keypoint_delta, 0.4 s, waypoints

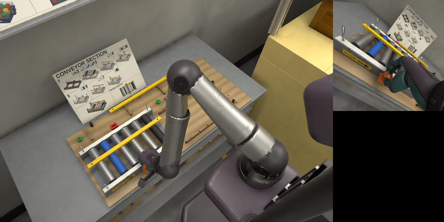R -98 1032 395, -6 100 3, -64 -6 76, 13, tips 15 34 123, 22 63 125, 5 62 124, -10 43 56, -22 42 51. Base. Camera 1130, -1 83 56, 100 1 0

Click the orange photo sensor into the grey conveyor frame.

R501504501492498509510500488t506537480i498480492m500481491r500500500l500500500 B500500500
